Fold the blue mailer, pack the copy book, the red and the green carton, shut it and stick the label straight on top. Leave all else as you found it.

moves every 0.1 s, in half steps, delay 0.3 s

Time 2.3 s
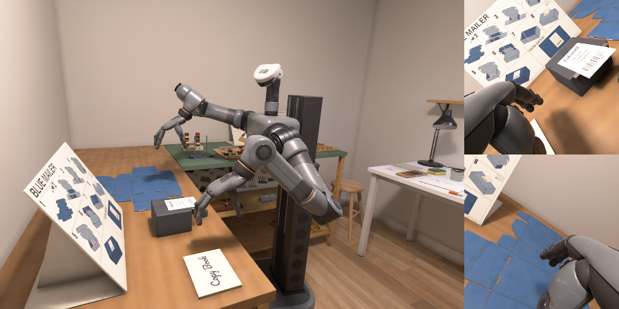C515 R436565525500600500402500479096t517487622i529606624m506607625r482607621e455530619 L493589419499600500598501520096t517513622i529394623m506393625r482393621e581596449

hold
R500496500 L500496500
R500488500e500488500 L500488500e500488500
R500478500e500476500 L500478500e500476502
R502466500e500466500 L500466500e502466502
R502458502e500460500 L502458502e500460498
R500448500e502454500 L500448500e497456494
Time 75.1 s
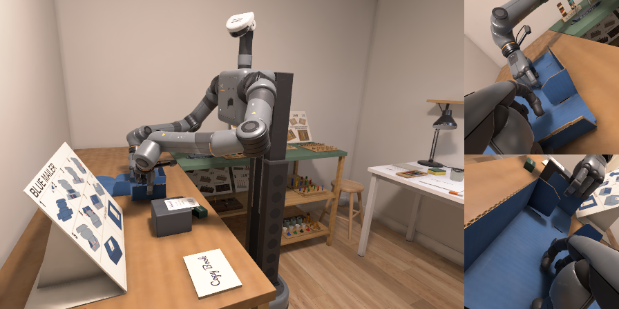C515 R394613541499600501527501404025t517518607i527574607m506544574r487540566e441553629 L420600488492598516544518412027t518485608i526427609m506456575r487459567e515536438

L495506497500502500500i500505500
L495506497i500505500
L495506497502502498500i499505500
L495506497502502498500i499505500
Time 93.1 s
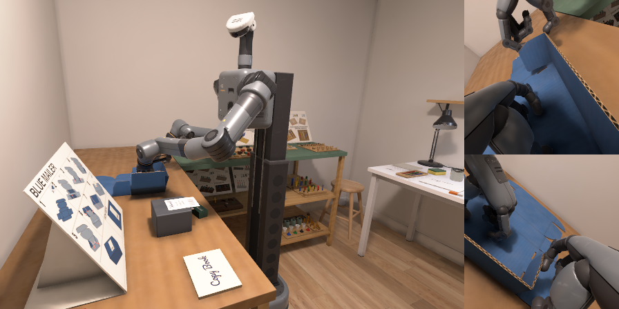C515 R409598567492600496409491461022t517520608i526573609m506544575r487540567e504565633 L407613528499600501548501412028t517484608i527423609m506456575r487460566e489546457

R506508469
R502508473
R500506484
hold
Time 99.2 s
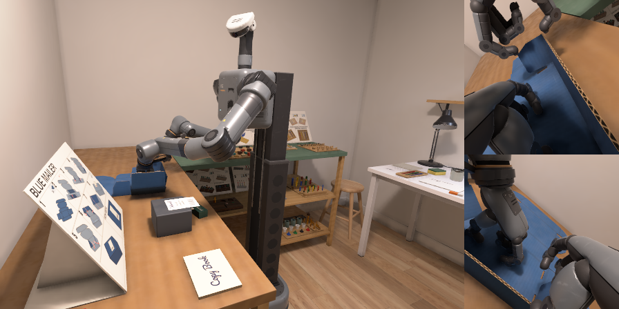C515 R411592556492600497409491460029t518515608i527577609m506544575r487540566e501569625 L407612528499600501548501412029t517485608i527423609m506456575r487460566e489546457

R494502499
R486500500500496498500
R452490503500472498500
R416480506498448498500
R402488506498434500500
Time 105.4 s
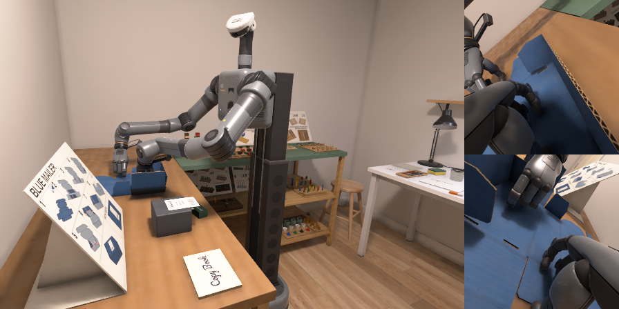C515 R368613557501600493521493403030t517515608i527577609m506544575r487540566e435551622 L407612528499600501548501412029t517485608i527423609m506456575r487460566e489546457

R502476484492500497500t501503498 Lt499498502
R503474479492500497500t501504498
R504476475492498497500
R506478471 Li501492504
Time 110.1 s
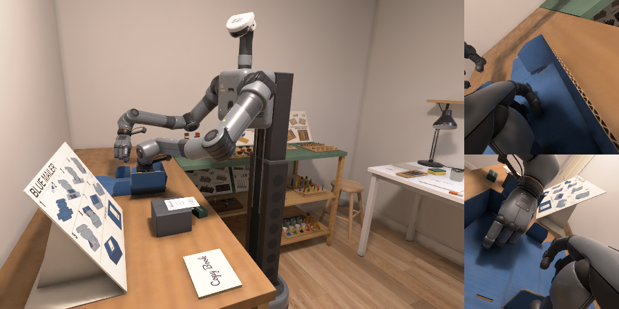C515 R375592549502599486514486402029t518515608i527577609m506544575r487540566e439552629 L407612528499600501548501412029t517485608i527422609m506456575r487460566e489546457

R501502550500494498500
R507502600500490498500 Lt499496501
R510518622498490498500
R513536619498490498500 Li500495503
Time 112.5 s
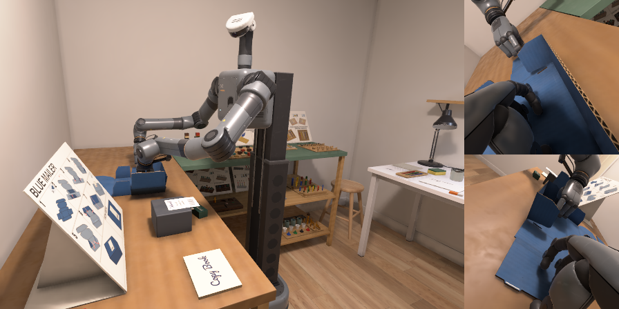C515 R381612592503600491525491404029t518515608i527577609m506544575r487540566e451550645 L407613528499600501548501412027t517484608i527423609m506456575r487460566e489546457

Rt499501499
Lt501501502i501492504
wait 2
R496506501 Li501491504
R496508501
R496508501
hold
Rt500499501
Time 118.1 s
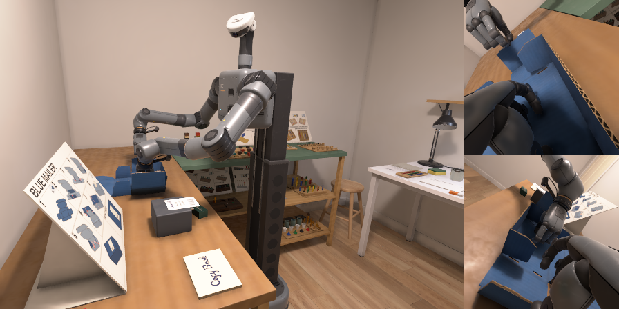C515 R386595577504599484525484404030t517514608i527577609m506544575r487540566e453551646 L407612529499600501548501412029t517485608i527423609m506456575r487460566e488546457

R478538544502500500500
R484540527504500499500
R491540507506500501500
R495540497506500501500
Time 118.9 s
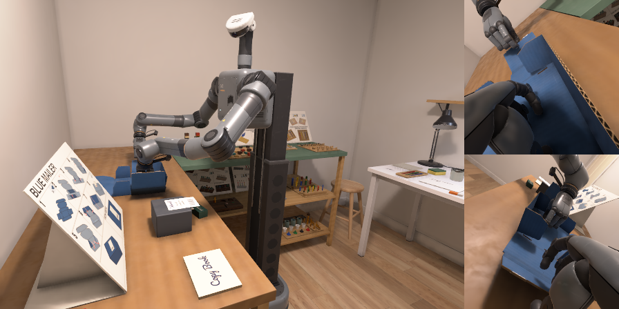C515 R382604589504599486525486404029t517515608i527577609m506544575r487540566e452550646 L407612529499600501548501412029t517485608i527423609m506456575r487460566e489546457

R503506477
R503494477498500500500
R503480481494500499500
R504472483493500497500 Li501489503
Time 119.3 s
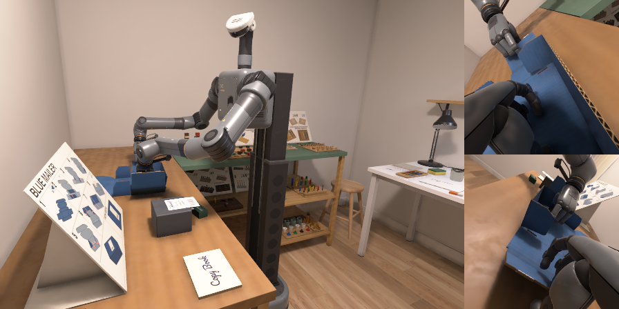C515 R383609587503599488525488404029t517515608i527577609m506544575r487540566e452551645 L407612529499600501548501412029t517485608i527423609m506456575r487460566e489546457

R501472482493500497500 Lt500503501
R501476478
R502480475498500498500
R501488482
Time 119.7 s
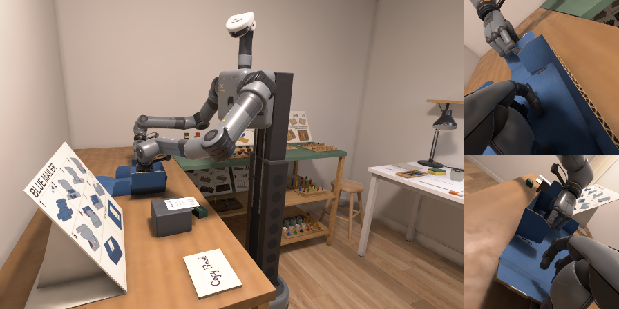C515 R384605583504599485525485404029t517515608i527577609m506544575r487540566e453552645 L407612529499600501548501412029t517485608i527423609m506456575r487460566e489546457

hold
hold
R496504499i500499500
R496504499i500495500 Li501490503
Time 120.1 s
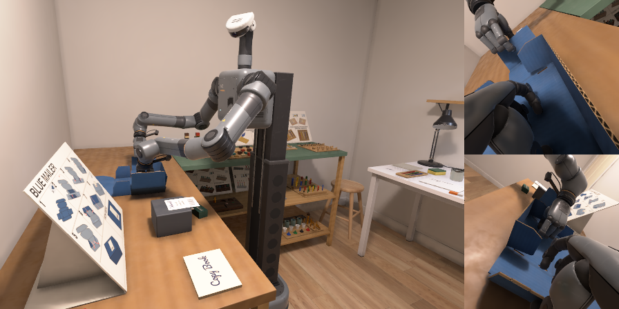C515 R386600578504599483525483405029t518515608i527577609m506544575r487540566e453552645 L407612528499600501548501412028t517484608i527422609m506456575r487460566e489546457

R494506501498498498500
Ri500495500
R494506501i500495500 Li501491504
R494506501500498500500i500495500
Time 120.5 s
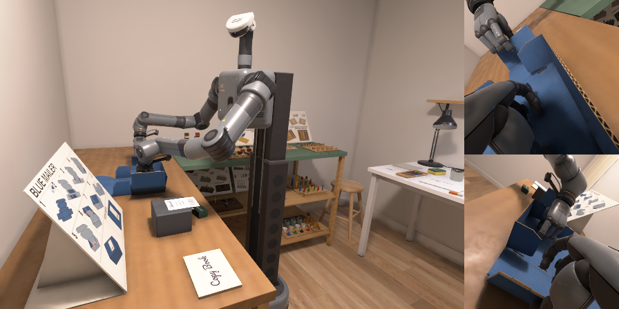C515 R386600578504599483525483405028t518515608i527575609m506544575r487540566e453552645 L407612528499600501548501412028t517484608i527422609m506456575r487460566e489546457

R494506503i500495500
R494506503498498498500i500495500
R494506503498498498500i500495500
R494506501i500495500
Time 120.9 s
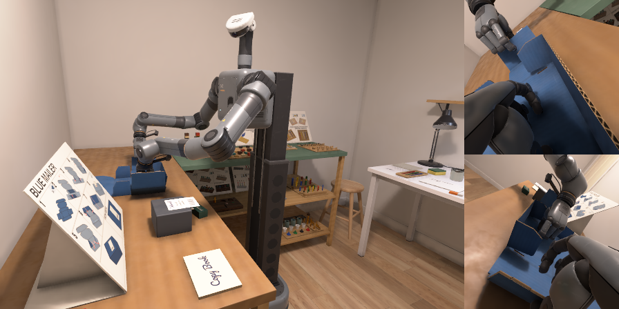C515 R386600578505598482526482405025t518515608i526569609m506544575r487540566e453552645 L407612528499600501548501412028t517484608i527422609m506456575r487460566e489546457

R494506501500498500500i500495500
Ri500495500
Ri500495500 Lt501504501
Ri500495500
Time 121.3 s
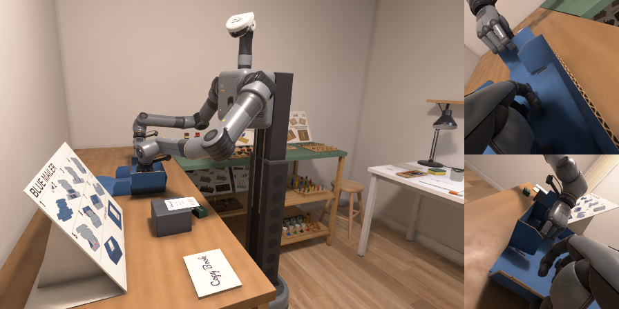C515 R386601579505598481527480406022t518515608i525563609m506544575r487540566e453552644 L407612529499600501548501412028t517484608i527423609m506456575r487460566e489546457

Ri500495500 Li501491504
Ri500495500
R496504499t500501500i500499499 Lt501503500
Rt500504500i500498498m500500499r500500499
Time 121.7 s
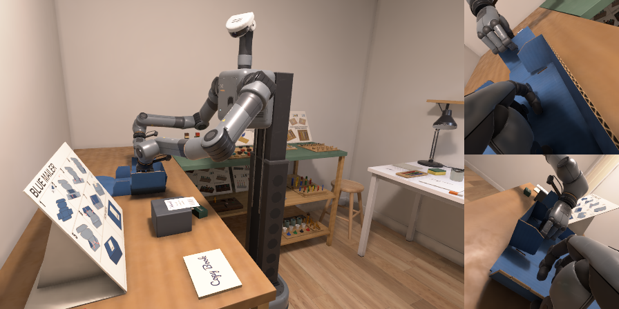C515 R385601579505598481528480406019t518515608i525557609m506544575r487540566e452552644 L407612529499600501548501412029t517484608i527423609m506456575r487460566e489546457

Rt500507499i500497497m500500497r500500497
Rt500508499i500495497
Rm500500497r500500497 Lt500503500
Rt500507498i499494498m500500497r500500497
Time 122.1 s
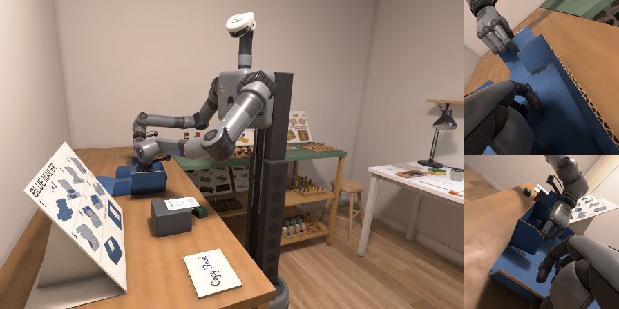C515 R385601579505598481528480406016t518516608i524553608m506544575r487540566e453552644 L407613529499600501548501412029t517485608i527423609m506456575r487460566e489546457

Rm500500497r500500497
Rt500505499i499495499m500500497r500500497
Rt500506499i499495499m500500497r500500497
R496504499500500498500t500507499m500500497r500501497
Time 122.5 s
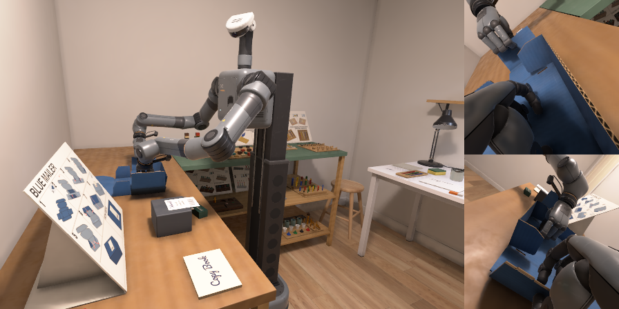C515 R385601579505598481528480406005t518524607i524548605m506544571r487540562e453552644 L407613529499600501548501412029t517485608i527423609m506456575r487460566e489546457

Rt500506498m500500497
Ri499495496m500500497r500501498
Rm500500497r500501499
Rm500501498r500501499
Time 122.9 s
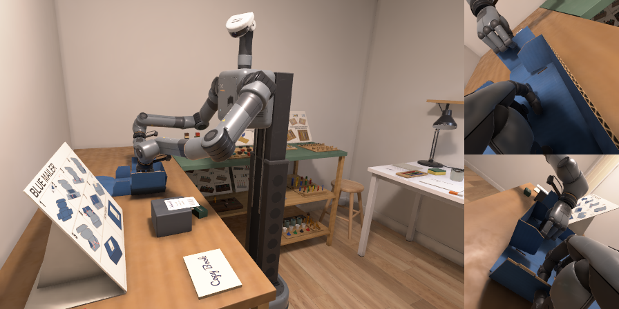C515 R386601579505598481528480406000t518529608i524544606m506544567r487541559e452552644 L407613529499600501548501412029t517485608i527423609m506456575r487460566e489546457

hold
hold
R496504499
hold
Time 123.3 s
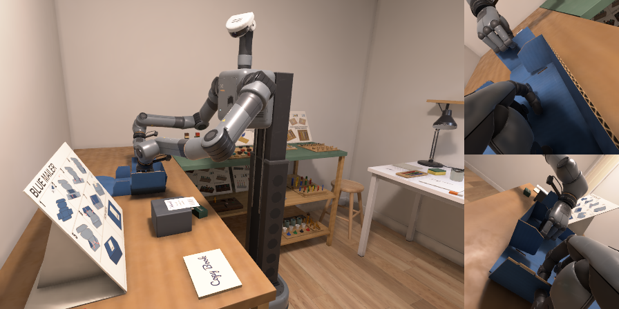C515 R386601579506598481528480406000t518530608i524545606m506545564r486542557e452552644 L407613529499600501548501412029t517485608i527423609m506456575r487460566e489546457

hold
hold
R499500492502498500500
R502496486504498501500
R502488486
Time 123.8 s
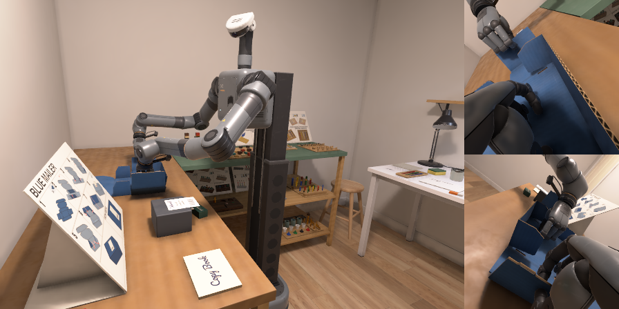C515 R386601579506598481527480406000t518530608i524545606m506545563r486543557e452552644 L407613529499600501548501412029t517485608i527423609m506456575r487460566e489546457

R500478488502500500500
R500470488
R500466488
R501466482
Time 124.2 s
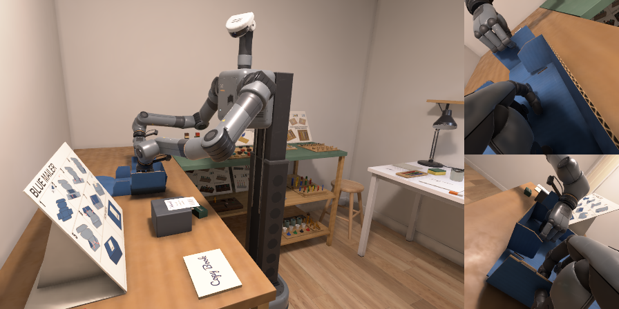C515 R386599577505598483528482406000t518530608i524545607m506545563r486543557e452552644 L407613529499600501548501412029t517485608i527423609m506456575r487460566e489546457

R505468477
R506470473
R508474469
R507480465
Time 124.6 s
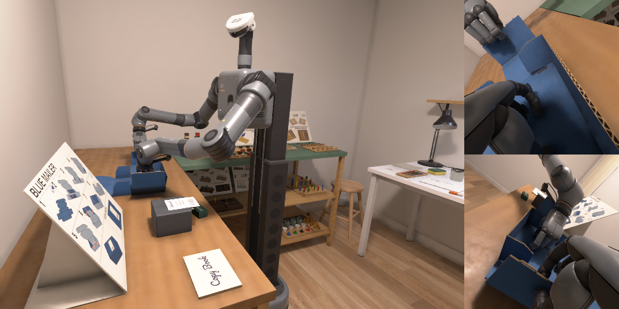C515 R388591574505599484528483406000t518530608i524545607m506545563r486543557e452551645 L407613529499600501548501412029t517485608i527423609m506456575r487460566e489546457

R509484462
R509488462
R507494465
R506498469
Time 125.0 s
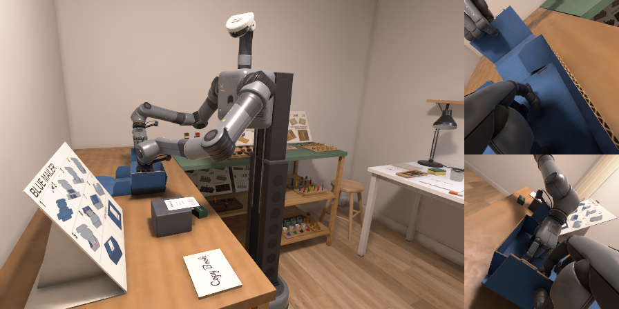C515 R390585568505599484528483406000t518530608i524546607m506546563r486543557e451550645 L407613529499600501548501412029t517485608i527423609m506456575r487460566e489546457

R506500471t501503498i500491493
R506502471
R504506473
R501506482
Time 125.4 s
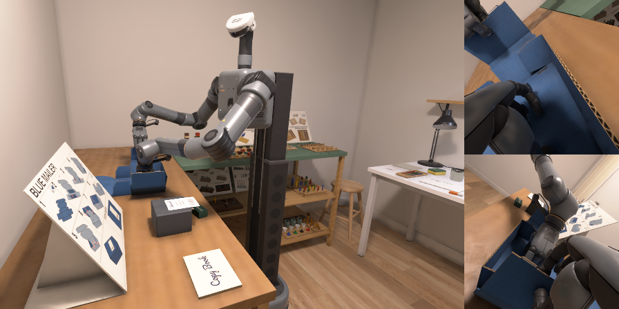C515 R393582561505599484528483405000t518530608i524547608m506546563r486543557e450551643 L407613529499600501548501412029t517485608i527423609m506456575r487460566e489546457

hold
R496508499500498498500
hold
R494508501t500502500i499492494
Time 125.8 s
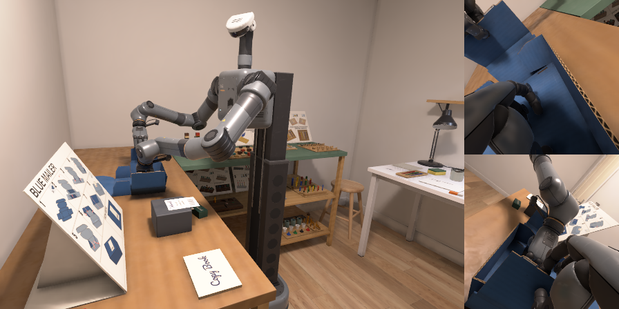C515 R394582556505599484528483405000t518530608i524548609m506545563r486543557e449552641 L407613529499600501548501412029t517485608i527423609m506456575r487460566e489546457

R490510512t500501500i500497498
R485510524t500499500i500501500
R482510531t500498500i500501500
R483508533t500497500i500501500 Li501490505
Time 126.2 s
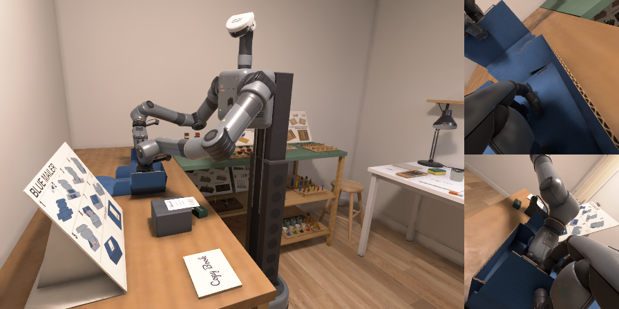C515 R394582556505599484529483406000t518530608i524548609m506545563r486543557e449552641 L407613529499600501548501412029t517485608i527423609m506456575r487460566e489546457

R482506531t500497500i500502501
R484508529498500498500t500495500i501507500m500500502r500499502
R484510527t500490500i501517500m500499505r500499505
R486510526498500498500t500488502i502519499m500500506r500498506
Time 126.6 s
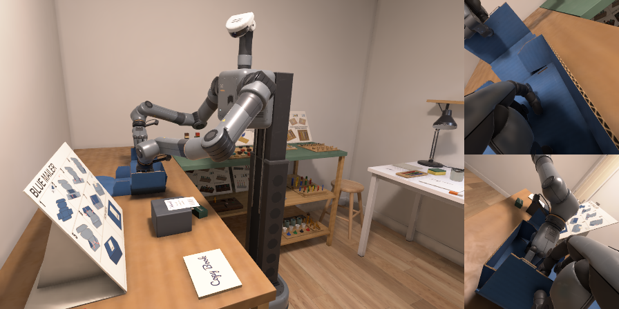C515 R392583563505599484529483406004t517527608i524550609m506545563r486543557e450551643 L407613529499600501548501412029t517485608i527423609m506456575r487460566e489546457

R485508524498500498500t500487507i502520500m500500506r500498506
R485508524498500498500m500500505r500499505
R485500522496500499500t500495504m500499505
R487490520r500500502
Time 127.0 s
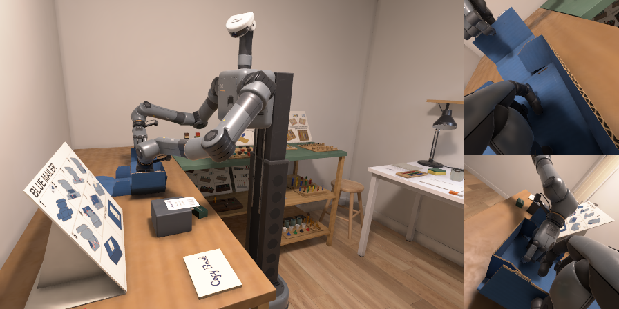C515 R390584569506598482528481406024t517516609i526567609m506545569r487541562e450550645 L407612529499600501548502412029t517485608i527423609m506456575r487460566e489546457

R492476511500500500500t500501499 Li501490504
R494464501504500499500t500503497m500500501r500500501
R495456495506500501500t500504495
R497456492506500501500t500504496
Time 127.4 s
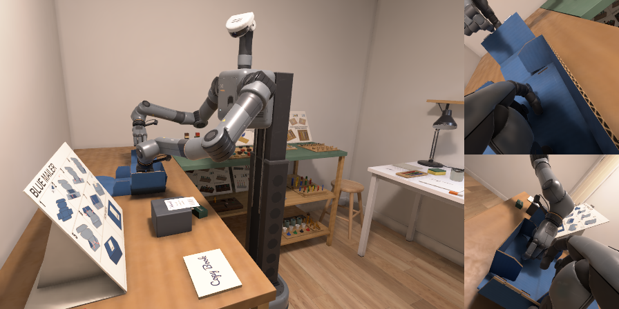C515 R388583573506598480528479406035t517509614i527577609m506544574r487540566e451549646 L407612529499600501548502412029t517485608i527423609m506456575r487460566e489546457

R497474494t500503496
R495494497502500500500
hold
hold
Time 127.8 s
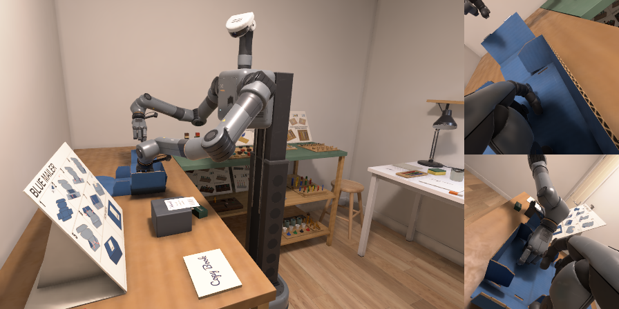C515 R388573572505598483528483406030t517514610i527577609m506544575r487540567e449547647 L407612529499600501548502412029t517485608i527423609m506456575r487460566e489546457

R474506461504500499500t500503500i500497500
R454514424510500501500t500508500i500495500
R443540417512500502500t500510500i500495500 Lt501502500
R440568432513500504500t500504500i500495500 Li501489504
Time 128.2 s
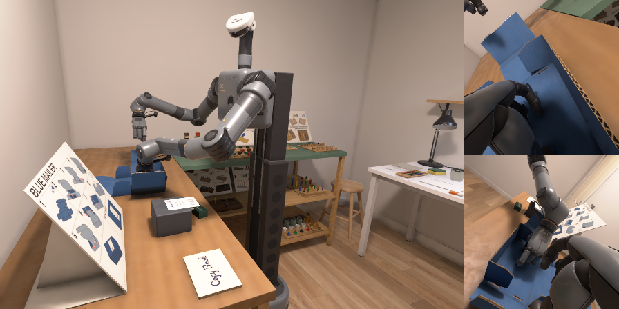C515 R388573572505599484528484405029t517515608i527577609m506544575r487540567e448546647 L407612529499600501548502412029t517485608i527423609m506456575r487460566e489546457

R433576441513500506500i500495500
R429570446513502506500t500499500 Li501490504
R439558456511502504500t500501500
R455546470507500503500t500503500
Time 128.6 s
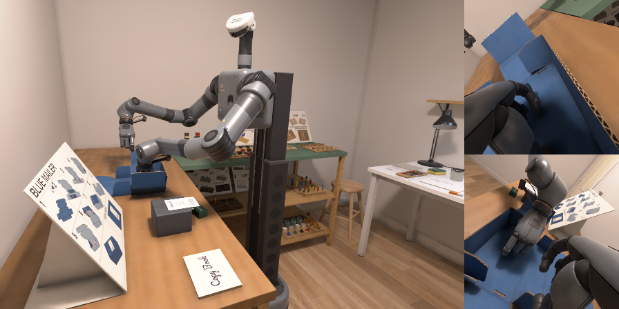C515 R377582556503600493529493405018t517523608i526571609m506544575r487540567e437546634 L407613529499600501548502412029t517484608i527423609m506456575r487460566e489546457

R474528486t500502499i500496499m500500499r500500499
Rt500501500i500499500m500499500r500500501
Rt500502499i500498499m500500499r500500499
Rt500501500i500502500m500500501r500500501
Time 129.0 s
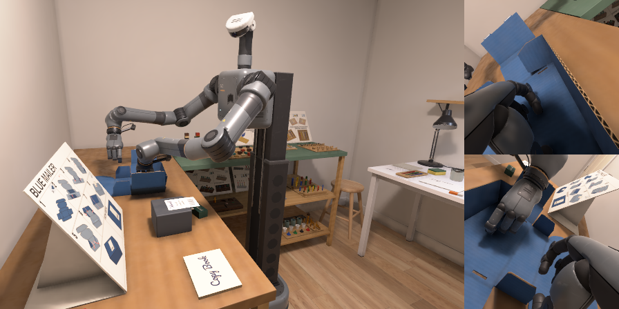C515 R366593548501600500529500404015t517524608i526568609m506544575r487540567e428544620 L407613528499600501548502412029t517484607i527422609m506456575r487460566e489546457

Rt500502500i500497500 Lt500502500
R494514499t500504500i500496500
R494524501t500504500
R496530501t500504500i500495500
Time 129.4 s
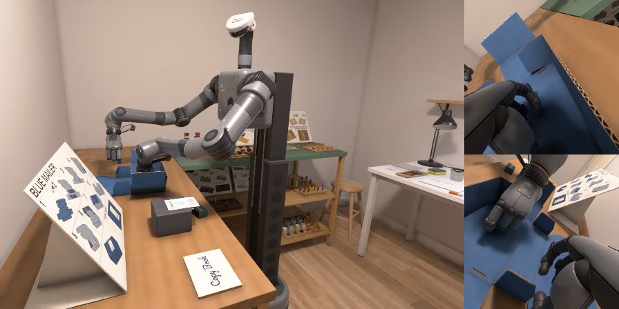C515 R366593548500600500529500404013t518526607i526566609m506544575r487540567e428544619 L407613529499600501548502412029t517484608i527422609m506456575r487460566e489546457

R496530501i500496500 Li501491504
R496530499t500502500i500496500r500500499
R496528499t500502500i500495500
R496528501500502502500t500503500i500495500
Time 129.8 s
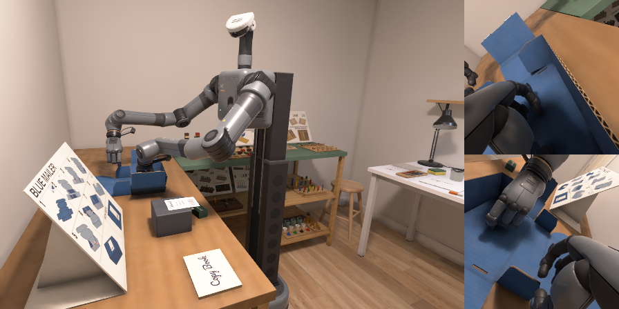C515 R366597548501600500529500404006t518530608i525561609m506544575r487540567e428545618 L407613529499600501548502412029t517484607i527422609m506456575r487460566e489546457

R496528501t500503500i500495500
R496520499500500500500t500504500i500495500
Rt500504500
Rt500504500
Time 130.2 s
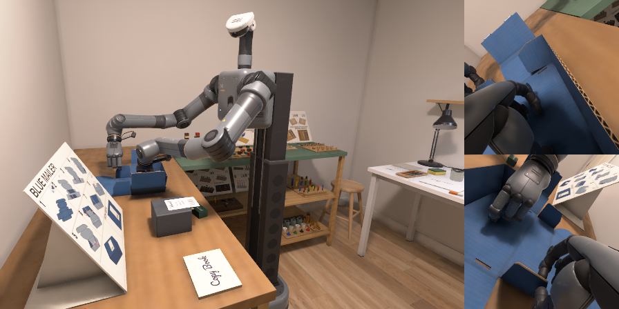C515 R366603548499600500528500404000t518533608i525555609m506544575r487540566e429546617 L407613529499600501548502412029t517484607i527422609m506456575r487460566e489546457

Rt500505497i499495497m500500498r500500499
Rt501511493i499489492m500500497r500500497
R494504501t503516490i499485488 Lt500503501
Rt503515491m500500497r500500497
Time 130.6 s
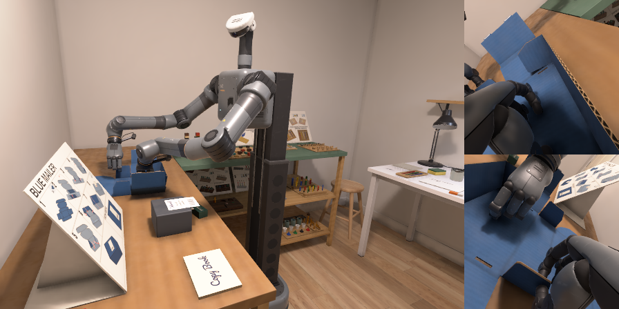C515 R366604548499600500528500404000t518536608i524552609m506544575r487540566e429547616 L407613529499600501548502412029t517484607i527422609m506456575r487460566e489546457

Rt503516491i499484488m500500497r500500497
Rm500500497 Li501492504
Rm500500497r500500497
Rm500500497r500500497
hold
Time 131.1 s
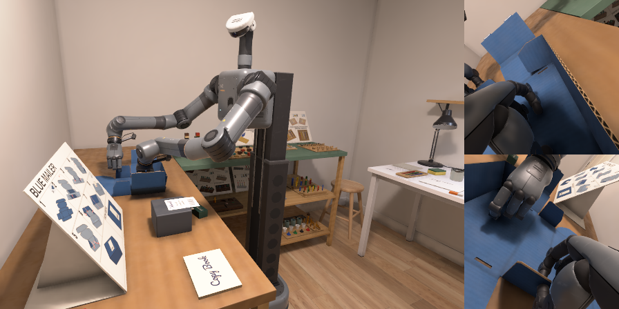C515 R366604547500600500528500404000t517537607i524552609m506544571r487540562e429547617 L407612529499600501548502412028t517484608i527422609m506456575r487460566e489546457

Rm500500497r500501498
hold
Lt500503500
Rt503515492i499483488m500501498r500501499
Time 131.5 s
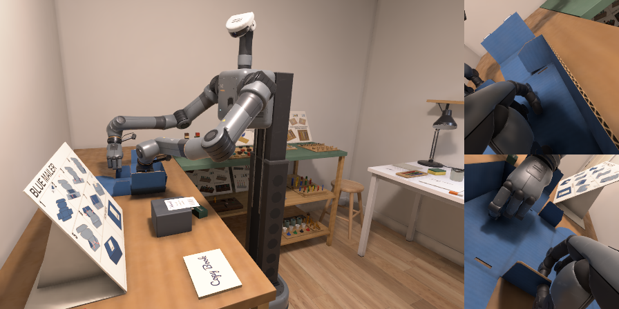C515 R366604547500600500528500404000t517537607i524552609m506544567r487540558e429547617 L407612529499600501548501412029t517484608i527423609m506456575r487460566e489546457

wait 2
R499500504500498502500
R503496506499498506500
R505492507497498508500
R509492509497498510500
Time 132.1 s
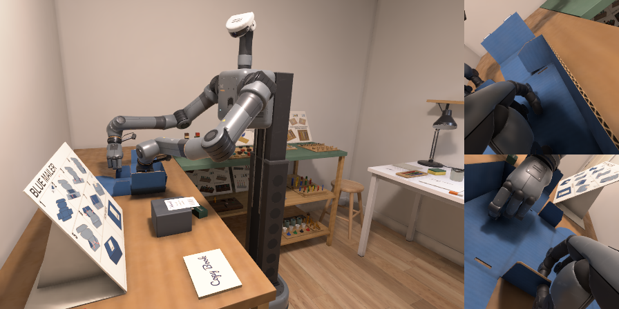C515 R366604547500600500528500404000t517537607i524551609m506545564r487542557e429547617 L407612529499600501548501412029t517485608i527423609m506456575r487460566e489546457

R514490510497500510500
R518490510496500511500
R518490512496498513500
R520492511496498513500
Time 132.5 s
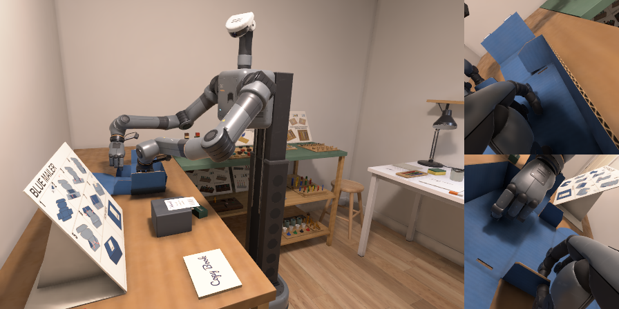C515 R368602548493600497528499404000t517537607i524551610m506545564r487542557e432549621 L407613529499600501548501412029t517485608i527423609m506456575r487460566e489546457

R522494511496498513500
R524494511496498513500
R526498510496498513500i499483486r500501499
R526500510496498513500
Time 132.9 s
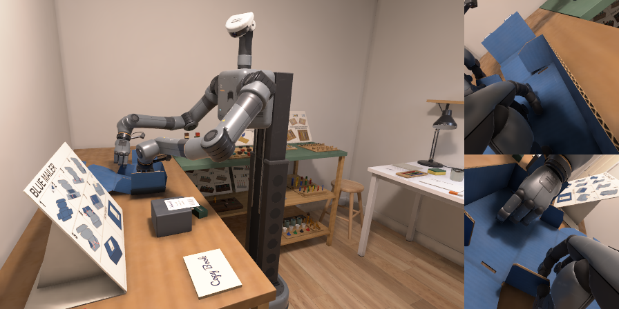C515 R371599550483598494528498404000t517537607i524551610m506545564r487542557e438551629 L407613529499600501547501412029t517485608i527423609m506456575r487460566e489546457

R524504511496498513500
R524506511498498512500
R526510510497498510500 Lt501503500
R526512510497498510500
